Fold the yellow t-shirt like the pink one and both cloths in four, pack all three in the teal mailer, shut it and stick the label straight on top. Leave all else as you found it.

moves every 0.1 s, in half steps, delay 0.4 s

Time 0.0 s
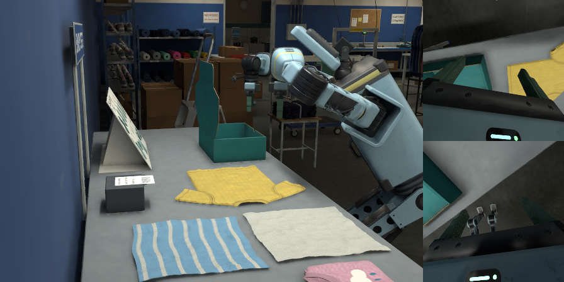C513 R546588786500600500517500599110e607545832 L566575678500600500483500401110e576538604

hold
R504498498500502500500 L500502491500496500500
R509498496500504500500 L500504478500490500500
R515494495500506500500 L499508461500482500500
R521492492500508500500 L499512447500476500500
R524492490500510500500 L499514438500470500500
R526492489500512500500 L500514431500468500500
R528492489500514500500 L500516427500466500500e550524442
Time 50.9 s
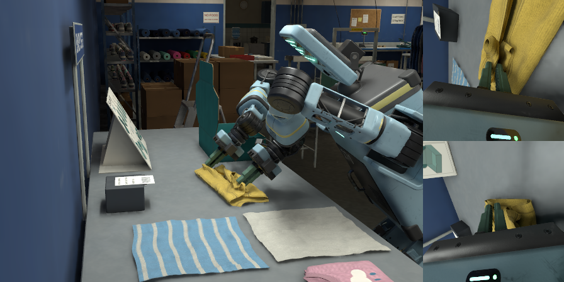C513 R496616646429570494567570527014e559549717 L523614591426564480560577524017e551533542

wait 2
R507494501 L505496502
R516486501e508508512 L512492503
R521478498501500497500e509508513 L520486504
R522472496502500495500e506506508 L522482505501500497500
R522464489505500491500e500502500 L524478504505500488500
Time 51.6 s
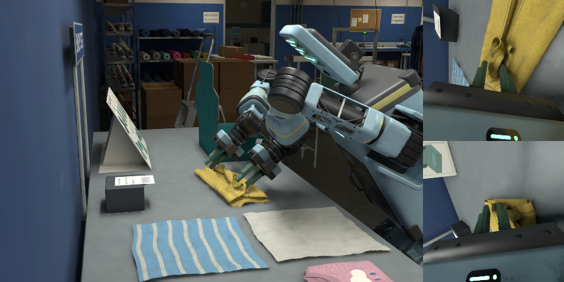C513 R496616646429570494567570527016e559549717 L523614591426564480560577524026e551533542

R523462484507500488500e493496490 L524474499508500480500
R528464480510492484500e494488487 L522476494508500476500
R530468479514484484500e494482487 L518478491508498476500e499506443
R531472481514478484500e496476487 L513478489510496475500e495522440
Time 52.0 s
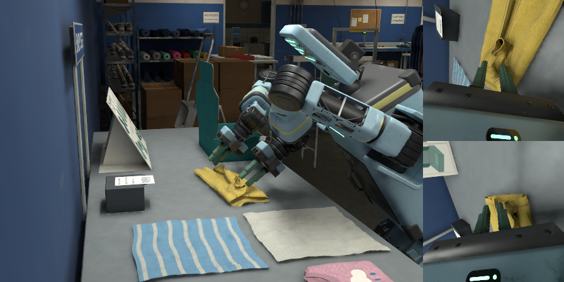C513 R500611645431572494568568527016e560550719 L527612592426564480560576524026e552531542

R531474481514476484500 L508482485508492476500e496520446
R532478480516476483500 L506484481509490478500
R531478481516476483500 L504482480509490478500
R530480483516476483500 L502482477509492478500
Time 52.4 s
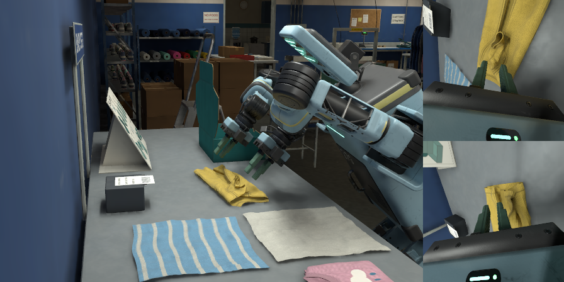C513 R506604641439579496573558536016e559548717 L532606591438577484571564528026e553530532

R530482483517474485500 L501482475507492479500
R531484485517474485500 L500484473507490479500
R531486487516476483500 L497484470509490478500
R529490490516476483500 L493486468509492478500
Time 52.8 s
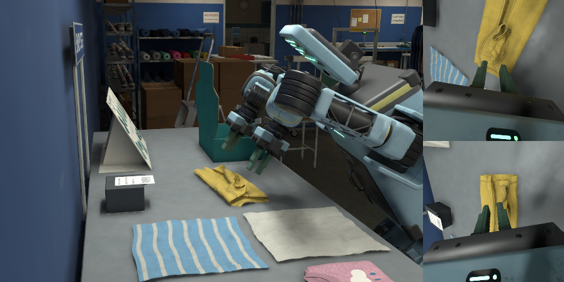C513 R513598637450587496571544555016e559542714 L533602587453587487579548537026e553533521

R528492489516476483500 L490488467507492479500
R525494492514478484500 L490492470506492481500
R522496494512480488500e487508486 L491492473504494485500
R516498497509484491500e488512488 L492494479504496489500
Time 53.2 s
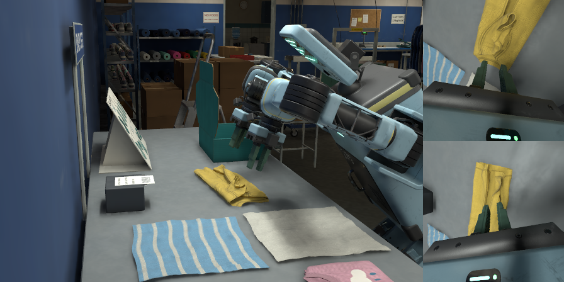C513 R519595634461592499563528572016e557538710 L533598581469594490583532545026e555535511

R513500498507488492500 L493496486503496492500
R506500499505494496500
R502500499 L498500496
L499500498500500500500
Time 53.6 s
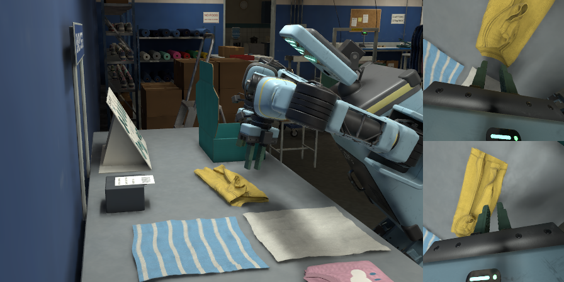C513 R525593632472596503552512584016e555537706 L531596574483598494584518551026e557537503

R500500500500500500500 L500500500
hold
B501495500
B502487500
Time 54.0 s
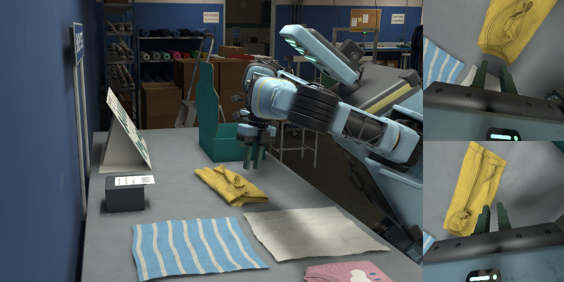C513 R527593631475597505548507588016e554538704 L530596572487599495584514552026e558538502

B503479500
B505474500
B505471500
B505472500
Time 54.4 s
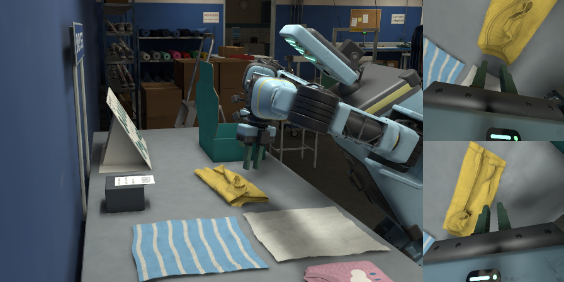C513 R527593632475597506548507588016e554537705 L530596573487599495584514552026e558538502

B504475500
B503482500
B502491500
hold
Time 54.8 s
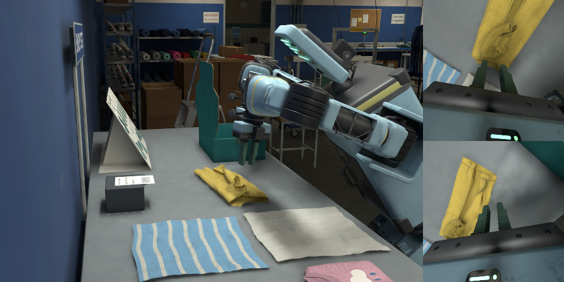C513 R524593644475597505548507587016e551537715 L528596585487599495584514552026e555538513

hold
hold
hold
hold
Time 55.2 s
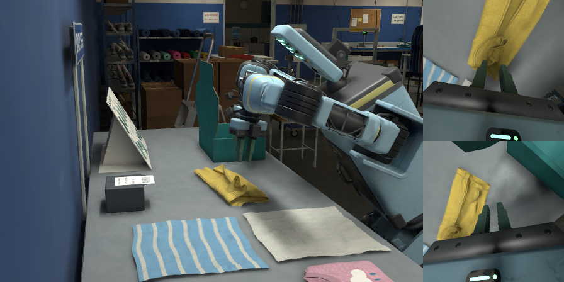C513 R522593651475597505548508587016e550538724 L526596592487599494584514552026e553538521

hold
R501500497500500500529 L499500498500498500519
R505500488500496500500 L498500496502494499500
R511502477499494498500 L496502491501488497500
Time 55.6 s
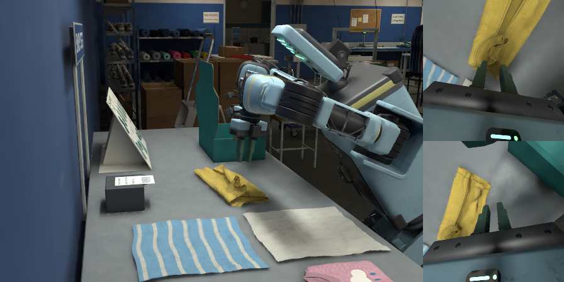C513 R522593650475597505548507587016e550537723 L526596591487599495584514552026e553538520

R518502464499490498500 L493502486502480495500
R522504454501488497500 L492504484502476495500
R525506446500486496500 L491506482504472494500
R525508441498484496500 L490508480504468494500
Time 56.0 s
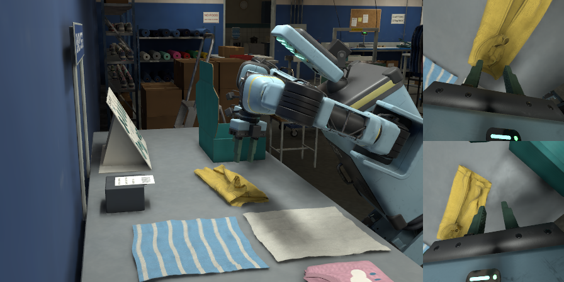C513 R523593649475597505546507588040e549537723 L526596591488599495583513555045e554539520

R524510439498482496500e483494451 L490510480504468494500
R524510439500482496500 L489510483504468494500
R523512438500484496500 L489512483504468494500
R520514437498484496500 L491512482504468494500
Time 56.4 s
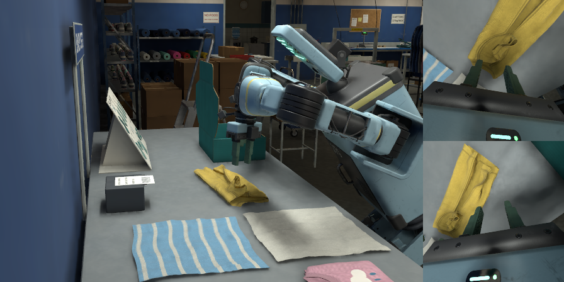C513 R528594638477597502538507592045e545537715 L524597587493600495571508570045e554540518

R518514438498482496500 L489514483504466494500
R518514438498482496500 L490514485504466494500e505502491
R518516438499482498500 L490514485504468494500
R517518438501480497500 L490514485504468494500
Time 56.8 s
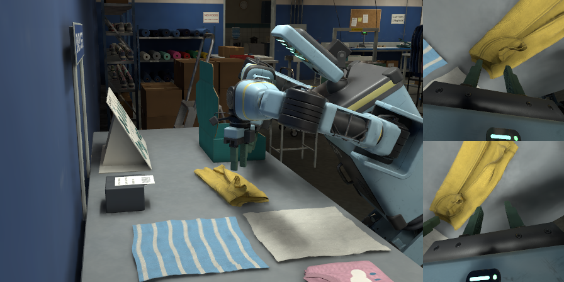C513 R533597625480598500526506596045e541536703 L522599583499600497552503585045e554542516

R513518440501478497500 L493516486501468493500
R510520439504476498500e495510440 L490518485499468494500
R509524440504476498500e498512436 L491520487500468496500
R509526440504476498500e500514440 L491522487498466496500
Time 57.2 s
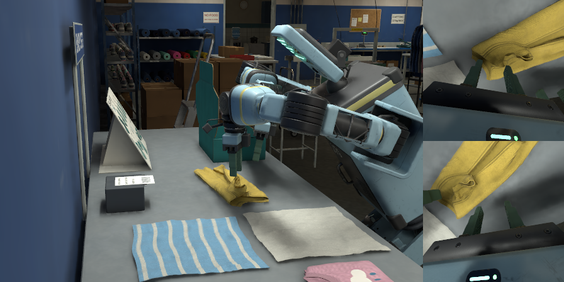C513 R537600611482598497512505599045e538538691 L520602580505600500529498596045e555543514

R507528441502476499500 L491524487497466495500
R503528443502476499500 L492526488497468495500
R500528446503478501500 L493526490498470496500
R501526453503482501500 L494524492498474496500
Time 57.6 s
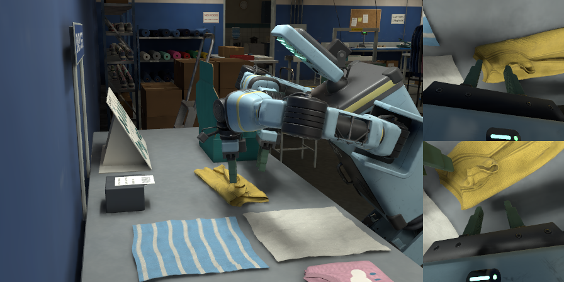C513 R539605598485599497495503600045e537541677 L518606577509600502504497600045e555546512

R502522463502486499500 L496520493498480496500
R500516473502488499500 L497514495499484498500
R499508485 L496506497
L499502498500498500500
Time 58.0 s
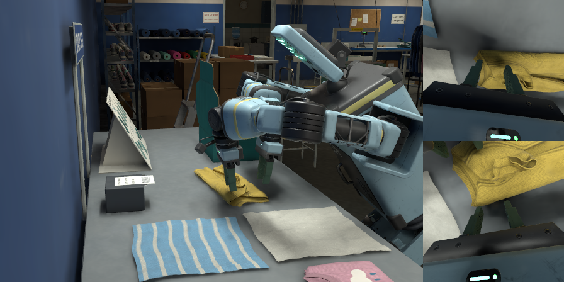C513 R540611586486599497478500598045e537546665 L516612574512599503481499598045e555548512

hold
hold
R498502501 L501502502
R497510504 L502510504
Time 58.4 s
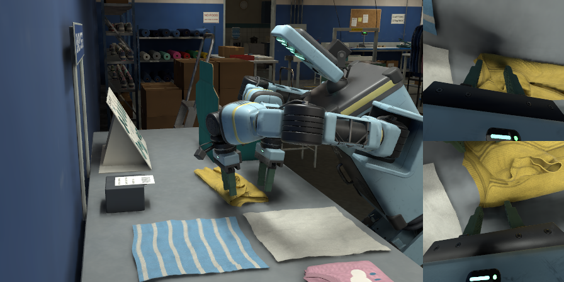C513 R540614581486599497471499596045e538549658 L515614573513599504471500596045e555550512

R495518504 L504518507498500501500
R495522504501500497500 L504522507
R494522505 L504524507499500503500
R494522505 L504524507
R496522506499500498500 L504522509
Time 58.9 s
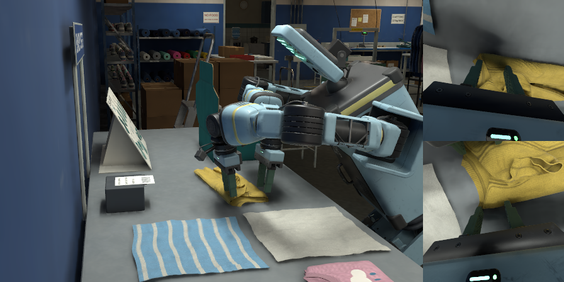C513 R539616581486599497471499596045e538550659 L516616574513599503471501596045e555550512

R497516504 L503516505
R498510501 L503512501
R500508500 L502510499
L502508499
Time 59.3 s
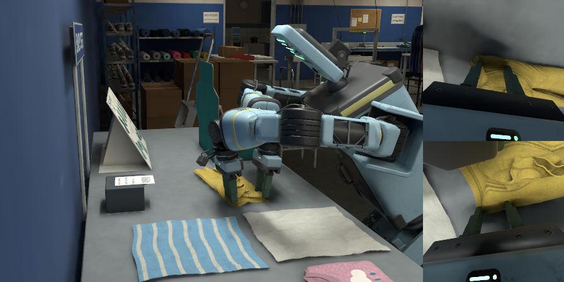C513 R538620582488599497471499596045e537553659 L516621576512599503471501596045e554552512

R498506501
hold
L502506499
hold
hold
L502508499
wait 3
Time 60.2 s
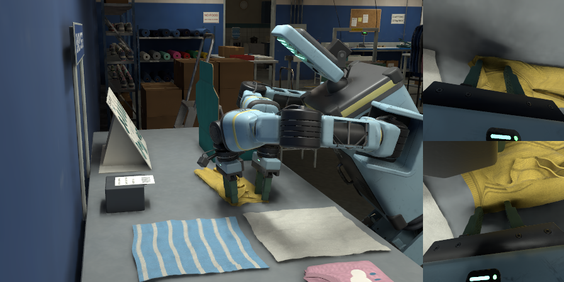C513 R538622583488599497471499596045e536554660 L517621576511599503471500596045e553553513

R498508501500500500490 L500506500499500498490
R497508504500500500490 L499508503499500498490
R498506505500500500490 L500508504497500499494
hold
L500508500499500498500
hold
R498506501502500499508
hold
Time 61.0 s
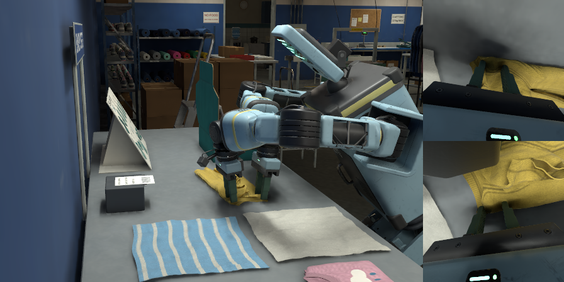C513 R538622583488599497471499596035e536554660 L516621577511599503471501596033e553553513

hold
hold
hold
R499506503500500500490 L500508500499500498490
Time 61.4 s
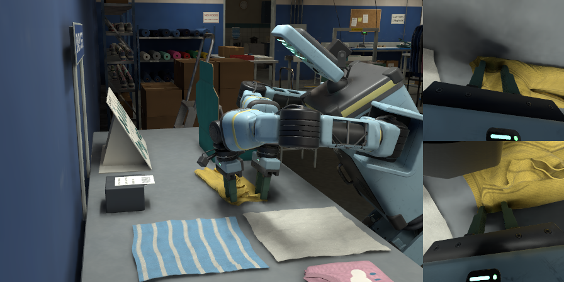C513 R537622583488599497471499596033e536554660 L516621577511599503471501596032e553553513

R498508505500500500490 L499506503499500498490
R496508506500500500490 L499506503499500498496
R499506503500500500497
hold
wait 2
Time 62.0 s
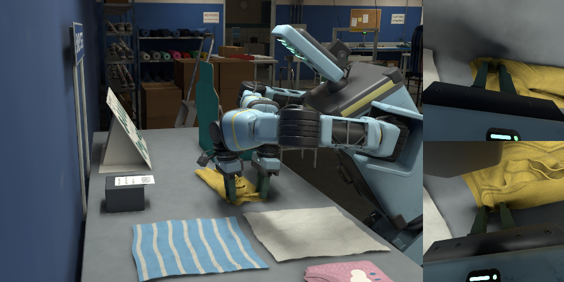C513 R537622584488599497471499596023e536554661 L516621577511599503471501596023e553553514

hold
R499508503499500498490 L501508502500500500490
R498508505499500498490 L498508505500500500490
R499506507500500500494 L498508505499500498494
R498506505502500499494 L499508503499500498494
R498508501
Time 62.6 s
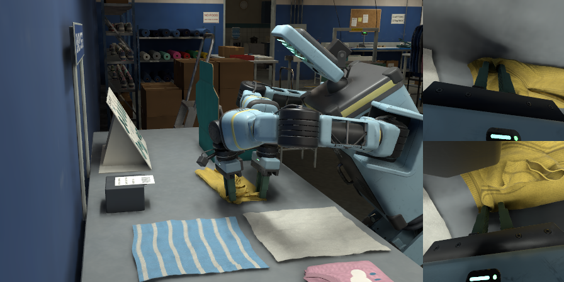C513 R537622584488599497471499596021e536554661 L516621578512599503471501596020e552553514

hold
hold
R500508500500500500490 L499508498500500500490
hold
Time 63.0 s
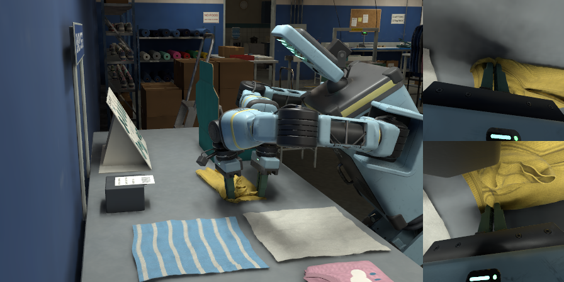C513 R537622585488599497471499596005e536554662 L516621579511599503471501596005e552553515

hold
R500500500 L501500497499502498500
R501492497497500499500 L502492495498502496500
R504482494496502500500 L500482491496502495500
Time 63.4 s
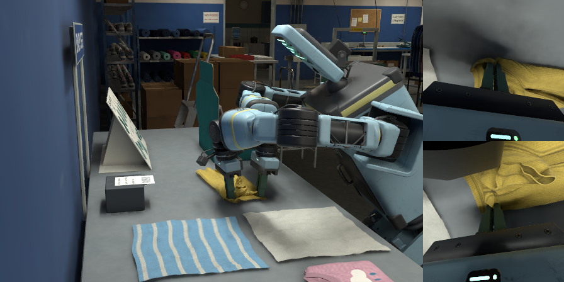C513 R537622585488599497472499596004e536554662 L516621579511599503471501596004e552553515

R505472493496502500500 L499472489496504495500
R505466491493502499500 L501466488494506496500
R503464488493502499500 L502464486494504496500
R504462485492500497500 L502464486492504497500
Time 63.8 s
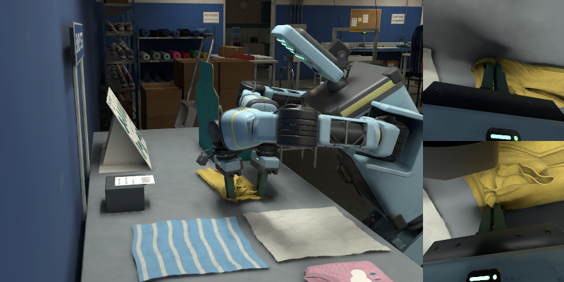C513 R537621585488599496472500596004e536554662 L516620578512599502472502596004e552552515

R505464484490498498500 L503464483490502498500
R505464482490498498500 L505466482489502496500
R504464480490500498500e504482500 L504466480490502498500
R505466478490500498500 L503466479490502498500
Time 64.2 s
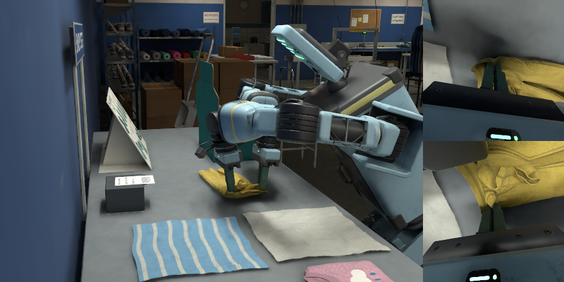C513 R538614582488599492473505596004e536552663 L516614576515599497475506597004e553549515

R505468478492498497500 L505468478492500497500
R505470478492498497500 L503472479492500497500
R506474479492498497500 L503476479493502499500
R505480482 L503480483495502498500
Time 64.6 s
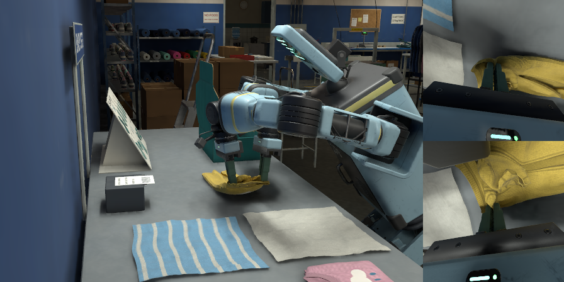C513 R539606578490598485473512595004e537549664 L517606572517598490477514596004e554545516

R505486487497500499500 L503486488496500500500
L501492493
R501498497 L501498497
R500500500
